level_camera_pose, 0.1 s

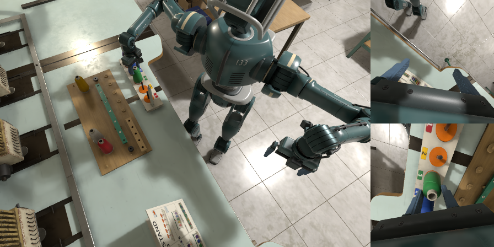R -265 939 832, 0 100 0, -54 0 -84, 45. L 354 683 204, 0 100 0, 85 0 -53, 110. Base. Camera 1068, 2 89 46, 100 -3 0
R434735458500600500446500416045 L588671301500600500585500447110 B500500500

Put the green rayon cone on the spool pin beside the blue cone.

R434735458500600500446500416058
